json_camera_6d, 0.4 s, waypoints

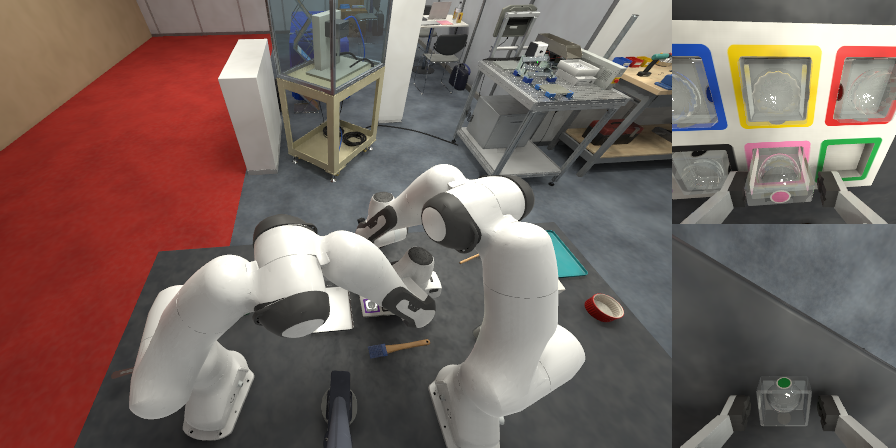R 162 89 1099, 0 65 76, 82 -43 38, 56. L 256 276 921, 7 67 74, 99 -12 1, 56. Camera 1730, 0 -65 -76
{"right": {"position": [0.162, 0.089, 1.099], "rotation": [-0.576, -0.620, 0.533, 0.818, -0.434, 0.378], "gripper": 0.056}, "left": {"position": [0.256, 0.276, 0.921], "rotation": [-0.092, -0.732, 0.675, 0.993, -0.116, 0.010], "gripper": 0.056}}

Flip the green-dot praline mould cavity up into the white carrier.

{"right": {"position": [0.162, 0.092, 1.102], "rotation": [-0.576, -0.620, 0.533, 0.818, -0.434, 0.378], "gripper": 0.056}, "left": {"position": [0.254, 0.273, 0.919], "rotation": [-0.099, -0.842, 0.531, 0.995, -0.102, 0.023], "gripper": 0.056}}
